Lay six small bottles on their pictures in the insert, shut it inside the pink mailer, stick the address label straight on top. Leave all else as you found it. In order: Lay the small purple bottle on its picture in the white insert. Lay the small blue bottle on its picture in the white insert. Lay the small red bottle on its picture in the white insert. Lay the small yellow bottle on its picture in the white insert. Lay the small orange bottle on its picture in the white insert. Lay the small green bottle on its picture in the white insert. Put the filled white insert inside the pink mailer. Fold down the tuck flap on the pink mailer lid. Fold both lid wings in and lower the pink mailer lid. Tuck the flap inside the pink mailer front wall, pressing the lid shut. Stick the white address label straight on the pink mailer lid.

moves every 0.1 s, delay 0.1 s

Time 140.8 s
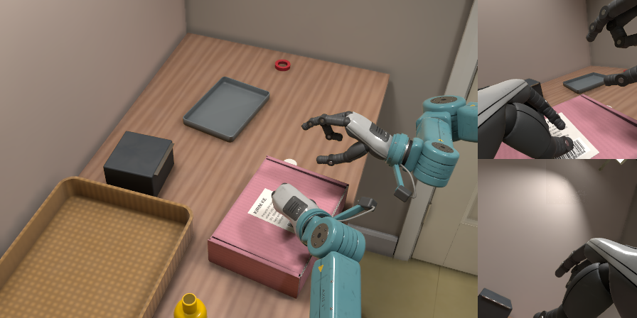C544 R540700463416550521458415533039t515510624i515584625m507543574e619723509 L532721442517579559578526443005t514468624i516440625m506456575e541702327

hold
hold
hold
R501499500
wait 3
L500490499t500506500i499494500
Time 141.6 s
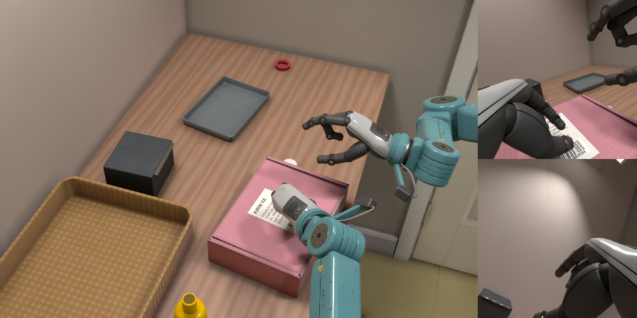C544 R541700463416550520458415533039t515510624i515584625m507543574e619723509 L532721442517579559578526443004t515467624i516440625m506456575e541702327

L499479495t500512500i499488500
L497473483t500516500i499483500
L496475470t501518500i500482500
L495478461t500519500i500482500
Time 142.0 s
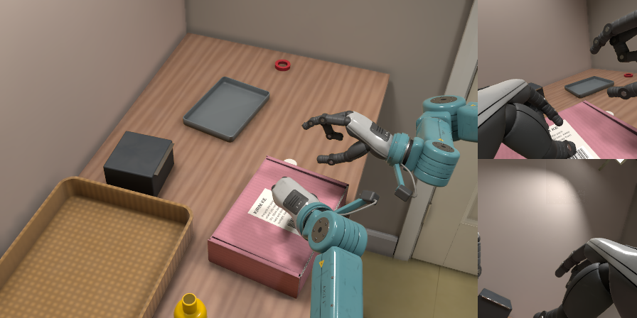C544 R541700463416550521458415533039t515510624i515584625m507543574e619723509 L531714439517579559578526443019t515477625i515429625m506456575e541698324

L494481458e517484461
L494482457
L494483459
L495486466
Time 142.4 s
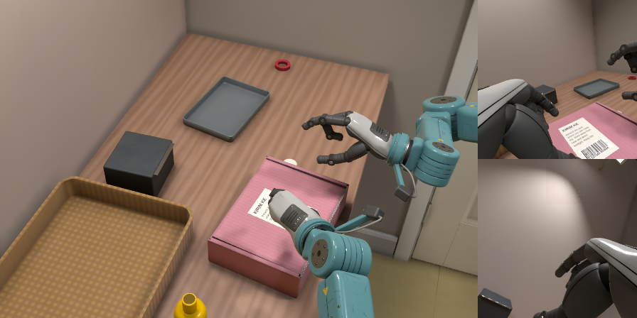C544 R541700463416550520458415533039t515510624i515584625m507543574e619723509 L529706422517579559578526443046t515495625i515412625m506456575e548692309

L496490474
L498494486
L499498495
hold
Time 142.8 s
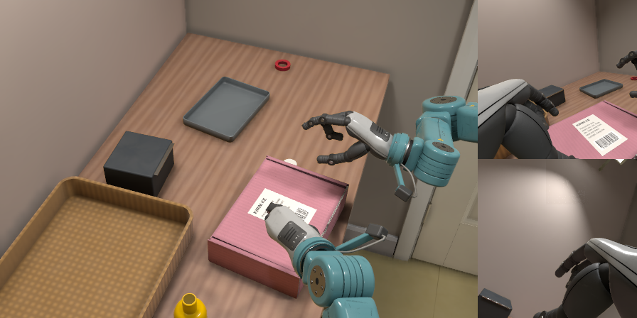C544 R541700463416550520458415533039t515510624i515584625m507543574e619723509 L527701411517579559578526443047t515496625i515411625m506456575e554690300

hold
hold
hold
hold
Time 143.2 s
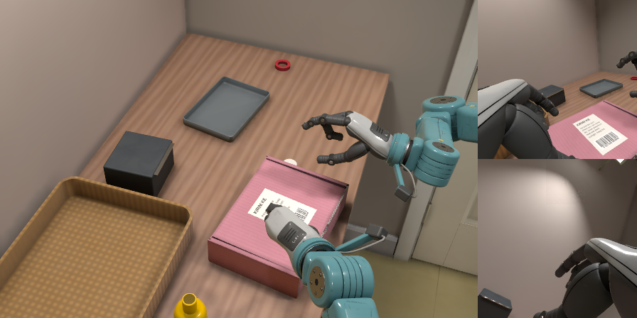C544 R541700463416550521458415533039t515510624i515584625m507543574e619723509 L527701410517579559578526443047t515496625i515411625m506456575e554690300

hold
hold
hold
hold
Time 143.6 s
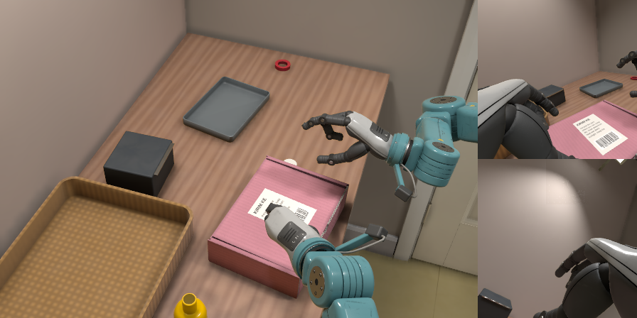C544 R541700463416550521458415533039t515510624i515584625m507543574e619723509 L527701410517579559578526443047t515496625i515411625m506456575e554690300

done
